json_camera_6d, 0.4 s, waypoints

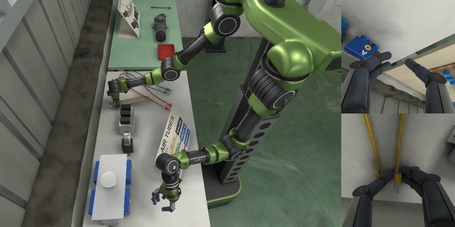R -368 -59 1529, -8 66 75, 35 72 -60, 13, tips 0 -17 145, 12 13 147, -12 13 147. L -44 403 996, -37 72 59, 70 63 -32, 27, tips 0 22 146, 12 -21 147, -12 -21 147. Base. Camera 2057, 4 -61 -79
{"right": {"position": [-0.368, -0.059, 1.529], "rotation": [0.932, -0.215, 0.292, 0.353, 0.720, -0.597], "gripper": 0.013, "thumb": [0.000, -0.017, 0.145], "index": [0.012, 0.013, 0.147], "middle": [-0.012, 0.013, 0.147]}, "left": {"position": [-0.044, 0.403, 0.996], "rotation": [0.605, -0.297, 0.739, 0.704, 0.632, -0.322], "gripper": 0.027, "thumb": [0.000, 0.022, 0.146], "index": [0.012, -0.021, 0.147], "middle": [-0.012, -0.021, 0.147]}, "base": [0.000, 0.000, 0.000]}

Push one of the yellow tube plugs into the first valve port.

{"right": {"position": [-0.366, -0.054, 1.532], "rotation": [0.930, -0.227, 0.290, 0.362, 0.711, -0.604], "gripper": 0.000, "thumb": [0.000, -0.007, 0.141], "index": [0.012, 0.004, 0.143], "middle": [-0.012, 0.003, 0.143]}, "left": {"position": [-0.045, 0.403, 0.996], "rotation": [0.605, -0.297, 0.739, 0.704, 0.632, -0.323], "gripper": 0.027, "thumb": [0.000, 0.023, 0.146], "index": [0.012, -0.022, 0.147], "middle": [-0.012, -0.022, 0.147]}, "base": [0.001, 0.000, 0.000]}
